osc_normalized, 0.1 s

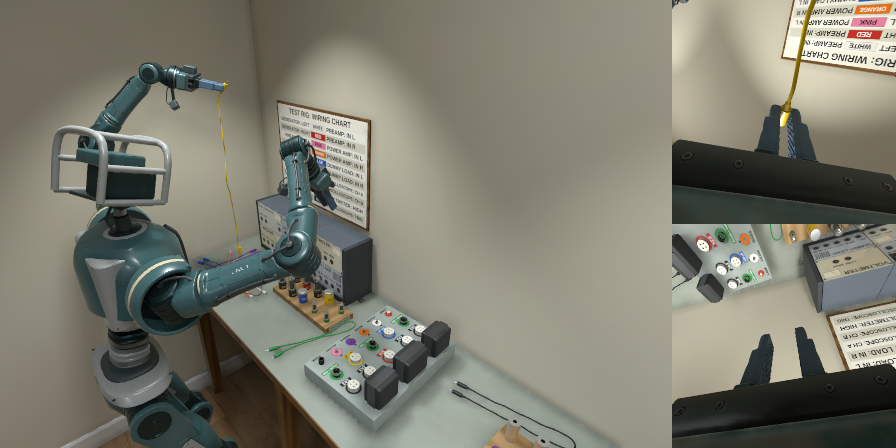R 530 -201 1310, 50 0 -86, 0 100 0, 28. L 439 223 1604, 79 -56 -23, 58 82 0, 10. Base. Camera -137 -1056 1779, 56 70 -44, 77 -64 -2

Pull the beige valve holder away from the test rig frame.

[0.000, 0.000, 0.000, 0.000, 0.000, 0.000, 0.50, 0.000, 0.000, 0.000, 0.000, 0.000, 0.000, 1.00, 0.000, 0.000, 0.000]
